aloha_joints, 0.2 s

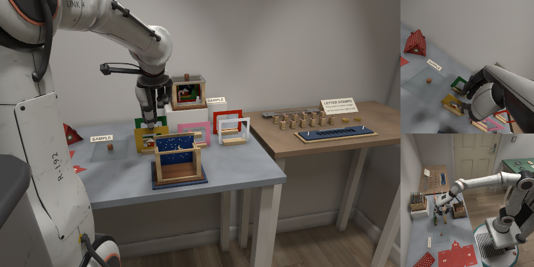R joints 20 -4 114 14 40 -47, 595 -113 116, 5 0 -100, 100 2 5, 19, tips 21 46 176, 34 86 177, 9 86 178, -14 57 94, -31 56 85. Torso joints 325. Base. Camera -224 -147 450, 89 -14 -43, -16 -99 -2
[0.342, -0.075, 1.990, 0.236, 0.700, -0.814, 0.14, 0.021, 0.046, 0.176, 0.034, 0.086, 0.177, 0.009, 0.086, 0.178, -0.014, 0.057, 0.094, -0.031, 0.056, 0.085, 0.325, 0.000, 0.000, 0.000]

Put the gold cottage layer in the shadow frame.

[0.342, -0.068, 2.013, 0.264, 0.667, -0.830, 0.09, 0.021, 0.049, 0.176, 0.034, 0.083, 0.177, 0.009, 0.081, 0.178, -0.014, 0.057, 0.093, -0.030, 0.056, 0.085, 0.325, 0.000, 0.000, 0.000]
